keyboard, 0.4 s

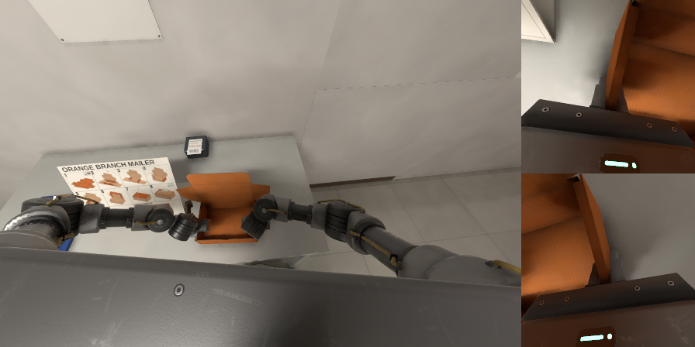R -17 782 258, 1 93 36, 100 -1 1, 10. L -262 790 252, 0 94 34, 100 -1 1, 10. Base. Head 4 56. Camera 1613, 0 83 56, 100 0 0

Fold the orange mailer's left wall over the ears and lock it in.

R> a5 s3 x2 L> a5 s2 x2
